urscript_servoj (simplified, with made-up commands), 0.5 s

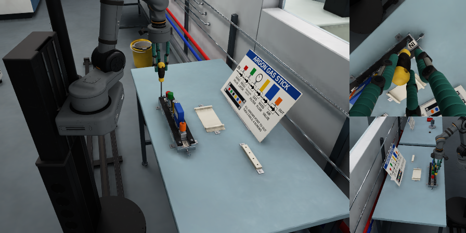R joints -70 25 6 121 -16 61 11, 304 345 218, 0 1 -100, -31 95 1, 37. Torso joints 788. Base. Camera 384 -911 846, -1 81 -59, 100 1 0
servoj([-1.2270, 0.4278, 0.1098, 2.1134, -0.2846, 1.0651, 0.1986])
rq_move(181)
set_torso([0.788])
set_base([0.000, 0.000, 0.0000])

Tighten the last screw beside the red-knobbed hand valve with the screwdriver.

servoj([-1.3892, 0.6569, 0.1550, 2.0666, -0.2895, 1.0690, 1.3233])
rq_move(198)
